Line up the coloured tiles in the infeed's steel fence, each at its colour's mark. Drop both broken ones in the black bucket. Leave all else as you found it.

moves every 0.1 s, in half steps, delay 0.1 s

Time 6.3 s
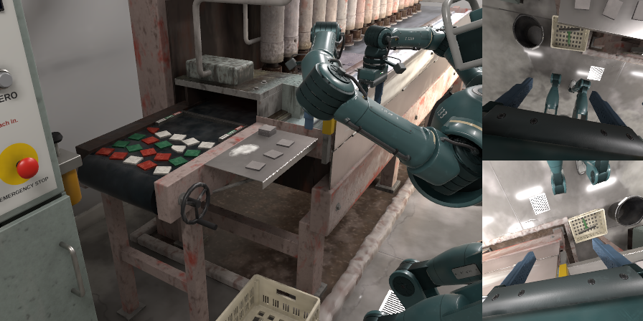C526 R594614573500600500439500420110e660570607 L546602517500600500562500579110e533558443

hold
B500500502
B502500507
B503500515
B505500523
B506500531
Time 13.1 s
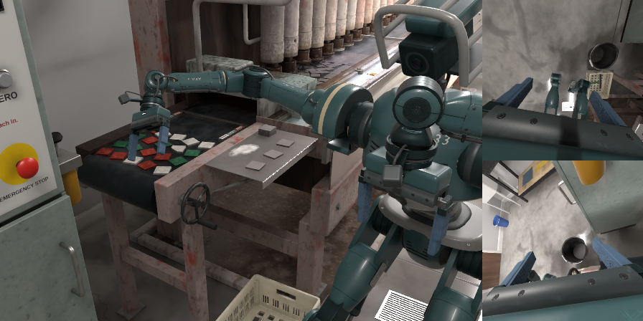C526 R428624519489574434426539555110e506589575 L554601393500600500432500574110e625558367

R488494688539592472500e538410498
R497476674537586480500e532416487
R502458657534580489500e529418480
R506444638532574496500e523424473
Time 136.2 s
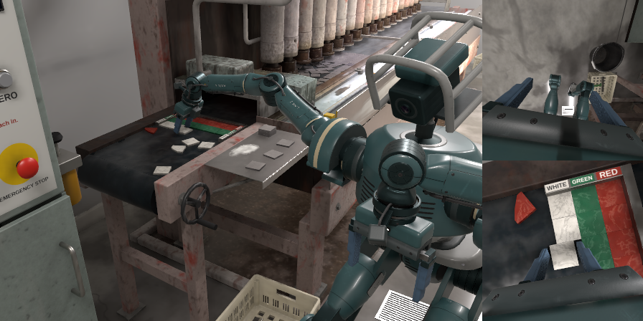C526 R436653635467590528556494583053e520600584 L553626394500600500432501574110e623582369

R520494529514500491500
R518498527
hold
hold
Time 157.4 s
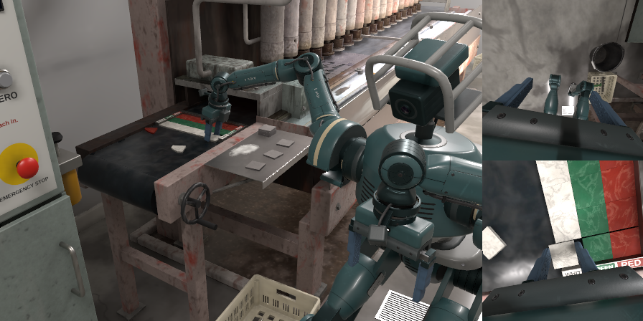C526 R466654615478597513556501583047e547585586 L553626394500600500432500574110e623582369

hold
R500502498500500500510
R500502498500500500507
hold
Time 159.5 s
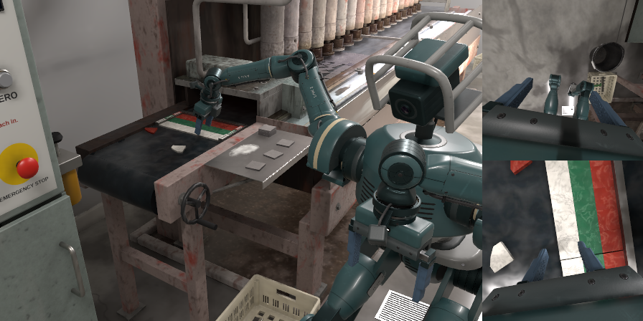C526 R455647621472592528549489586058e542582583 L553626394500600500432500574110e623582369

R419498525504480530500
R421500524504480530500
R421500524504480530500
R421500524506480529500
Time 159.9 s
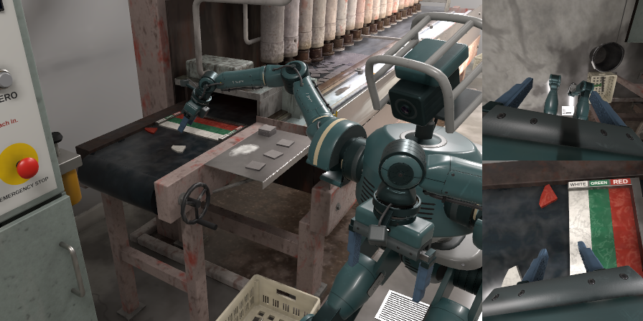C526 R439647626449583524538496593058e537591587 L553626394500600500432500574110e623582369

R419502525506480529500
R419502525504480530500
R423500524504478530500
R431500522504478528500
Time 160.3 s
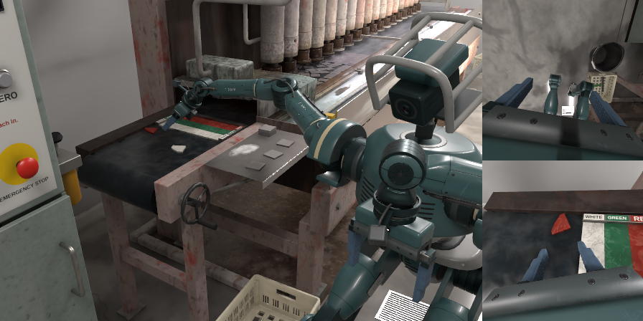C526 R422647631430569518524500597058e530605589 L553626394500600500432500574110e623582369

R440502518504480528500
R458500513504486522500
R475498507503490516500
R491498504
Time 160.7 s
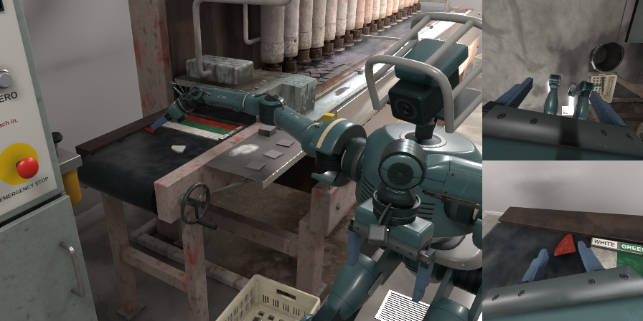C526 R411647635418556510512500599058e519618587 L553626394500600500432500574110e623582369

R496500503501498504500
hold
R500500500
hold
hold
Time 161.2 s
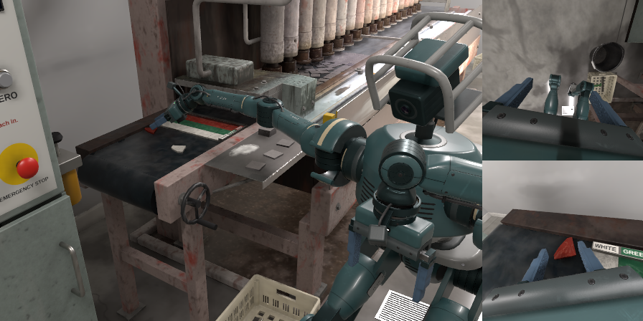C526 R410647635416553509510500599058e517620586 L553626394500600500432500574110e623582369

R494512499
R487524498502502500500
R487528498
R496524501
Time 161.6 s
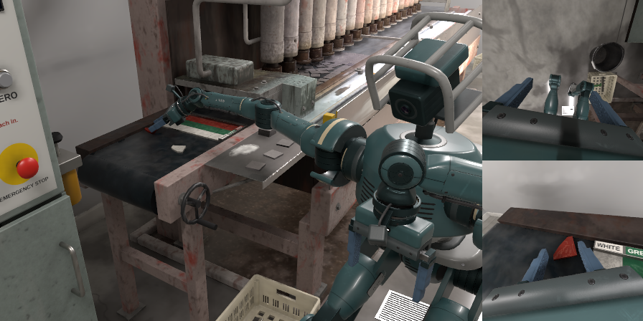C526 R409650635416553510511499599058e516621585 L553626394500600500432501574110e623582369

R500514500
hold
hold
R500504500500500498482
hold
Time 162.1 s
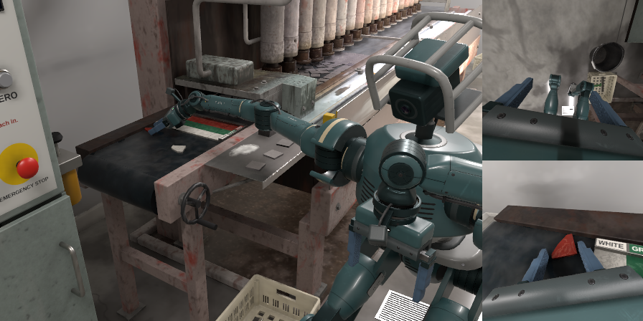C526 R409652635416553510511499599058e515622585 L553626394500600500432500574110e623582369

hold
hold
hold
hold
R501490504
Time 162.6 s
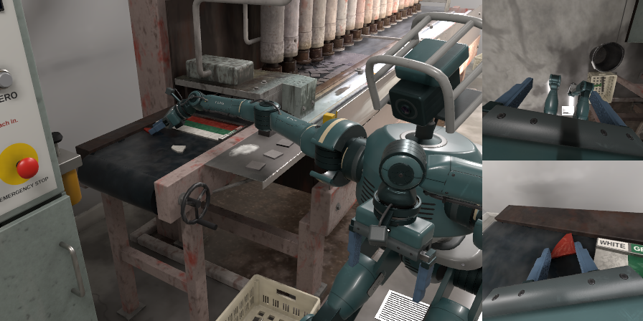C526 R408652634416553509511500599046e515622584 L553626394500600500432500574110e623582369

R502476500502500498500
R510464471502494498500
R521462441501488496500
R530462416501486494500e576462533
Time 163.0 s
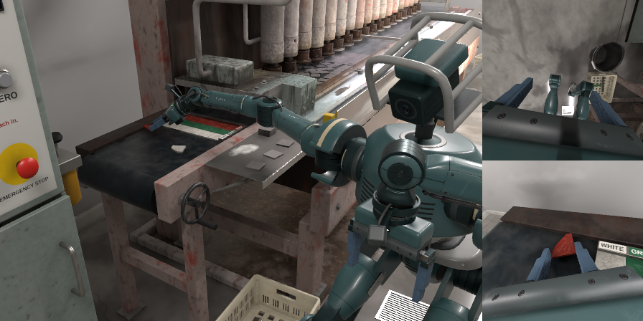C526 R410647631417555508509499600046e517619586 L553626394500600500432501574110e623582369

R534466399501486494500
R537476392501484494500
R539484390501484494500
R537492390498486492500
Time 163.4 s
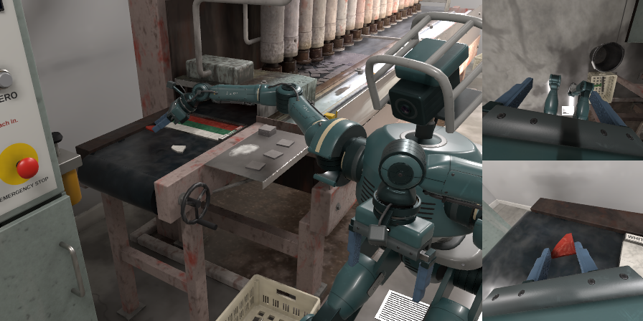C526 R417641611419559500498497600046e533610591 L553626394500600500432501574110e623582369

R536494388500486492500
R536498388500486492500
R536498388500486492500e527466494
R537498390500486492500e521466492
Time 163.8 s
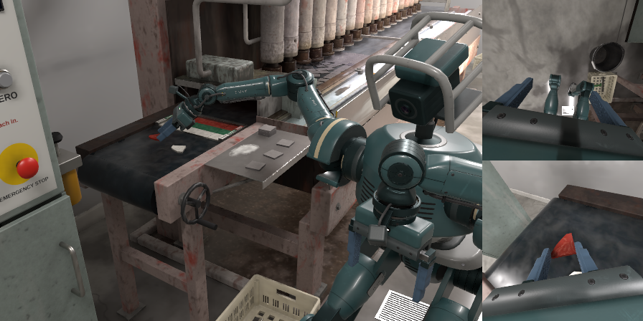C526 R425640588423563493489497599046e541599591 L553626394500600500432501574110e623582369

R537500390502486491500
R537500390502486491500
R537500390502486491500
R537500390502486491500
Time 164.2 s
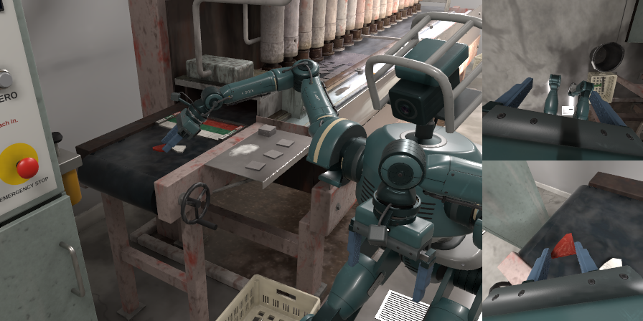C526 R432640565428568487479496598046e545591588 L553626394500600500432501574110e623582369

R537500390502486491500
R537500390502488491500e488472482
R539500390502488491500e480480484
R538502388504488491500e470498494
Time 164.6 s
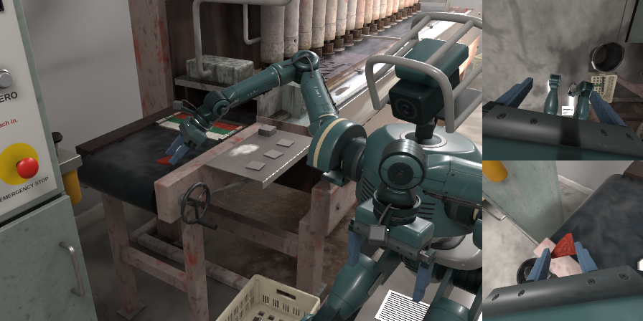C526 R440640542433573483470495595046e543583584 L553626394500600500432501574110e623582369

R537502390504488489500e462504494
R535502391504488489500
R537504390504488489500
R537504390504490491500
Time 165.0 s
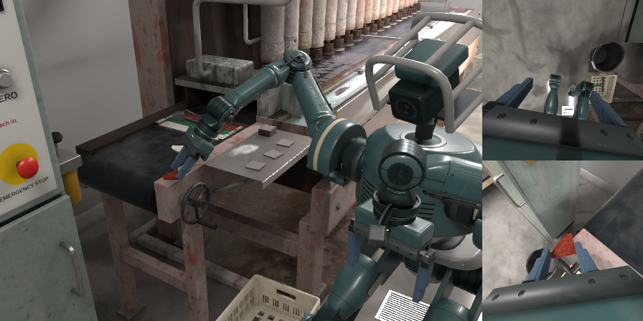C526 R448640519441578480462495592046e536582581 L553626394500600500432501574110e623582369

R537508390504490489500
R537512390506490489500
R537516390505492487500e420486439
R535524393505494487500e425476423
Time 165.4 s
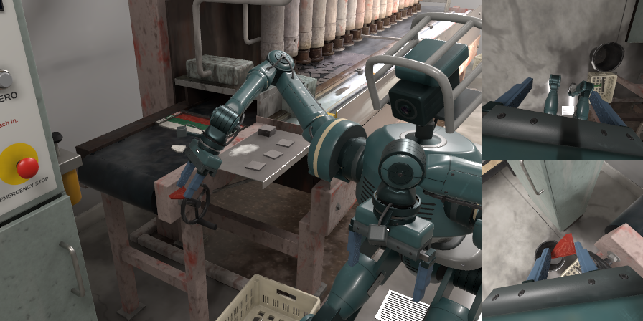C526 R456642496448583480455494589046e521580573 L553626394500600500432501574110e623582369

R534536397505494487500e433470410
R528558408503496487500e440474404
R523578424503498487500
R519594443505500487500
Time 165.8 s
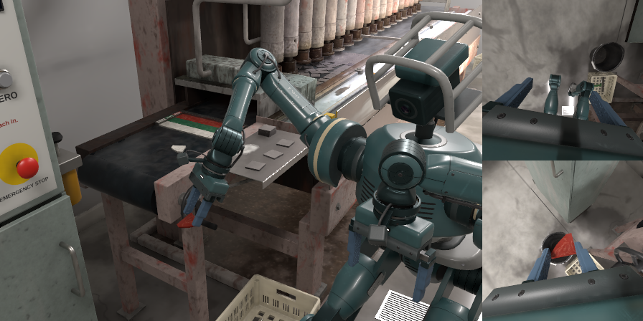C526 R462652476458589482453495588046e507574555 L553626394500600500432501574110e623582369

R514604456505500487500e441524420
R510610467503502487500e440546435
R505614476503504487500e443554440
R505614483503504487500e446564448
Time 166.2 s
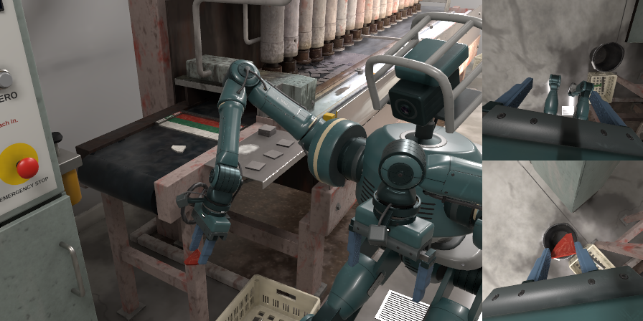C526 R465674468466593486454496589046e494578538 L553626394500600500432501574110e623582369

R503614485503506487500e452566446
R502616489502508487500
R502612489502508489500
R503598493502510489500
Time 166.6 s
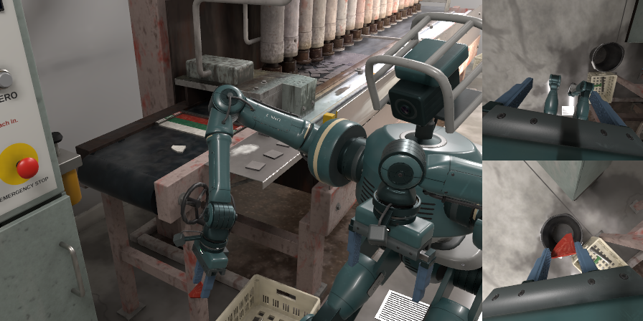C526 R466698465475596490458498591046e484591526 L553626394500600500432501574110e623582369

R503578493502510489500
R501552496502510489500
R502532498502510489500
hold
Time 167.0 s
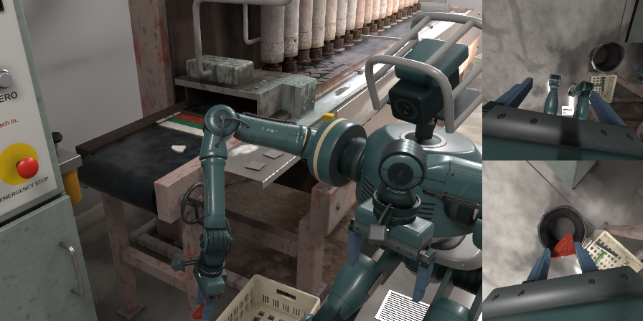C526 R466713464482598494465500594046e480601516 L553626394500600500432501574110e623582369

R500504500
hold
hold
R500500500500500500516
hold
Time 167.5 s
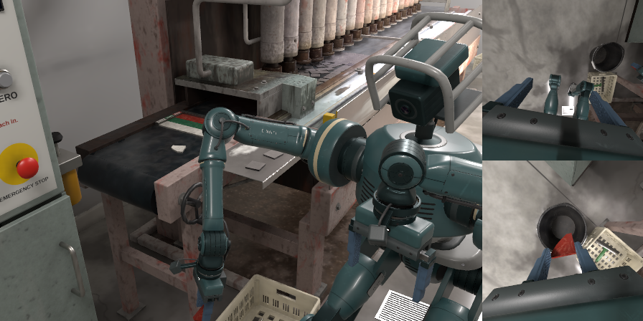C526 R466714464484598494467500594046e480603516 L553626394500600500432500574110e623582369

hold
hold
hold
hold
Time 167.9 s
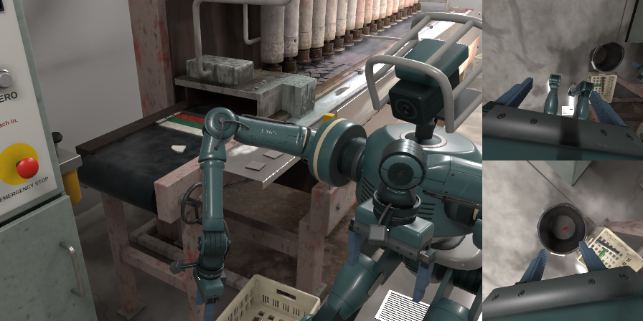C526 R466714464484598494467500594062e480603516 L553626394500600500432500574110e623582369

hold
hold
hold
hold
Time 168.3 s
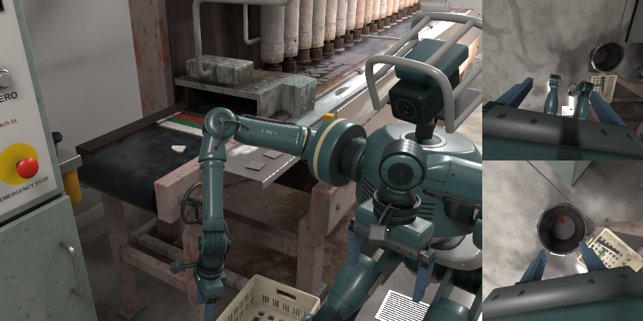C526 R466714464484598494467500594062e480603516 L553626394500600500432500574110e623582369

R498486502
R498470502500502500496
R499444506500504500500
R498424509500506502500
